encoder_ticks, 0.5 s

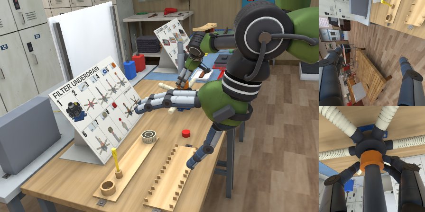R joints 34 -5 86 -38 -49 -83, 445 -500 117, 46 -9 -89, 23 97 2, 45, tips 0 -32 145, 12 31 146, -12 29 146. L joints 1 -40 141 0 -84 -1, 356 223 316, 83 1 -56, -56 0 -83, 126, tips 0 75 145, 12 -74 147, -12 -74 147. Torso joints 824. Base. Camera 257 630 590, 24 -86 -45, -97 -22 -10
2439,1992,3023,1621,1496,1098,45,0,-32,145,12,31,146,-12,29,146,2059,1589,3648,2048,1090,2041,126,0,75,145,12,-74,147,-12,-74,147,824,0,0,2048

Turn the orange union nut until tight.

2296,2139,2853,1541,979,1699,30,0,-12,139,12,16,143,-12,15,142,2059,1588,3648,2048,1090,2040,126,0,75,145,12,-74,147,-12,-74,147,824,0,0,2048
